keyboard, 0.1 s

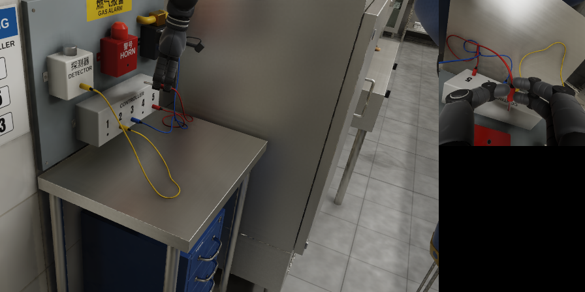R -100 481 1131, -14 99 0, -3 -1 -100, 4, tips 0 -15 159, 15 10 160, -15 13 161. Base. Camera 701, 7 50 86, 99 -13 0

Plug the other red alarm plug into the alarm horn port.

> a11 r10 w4 e5 x4 thumb 0 1 0
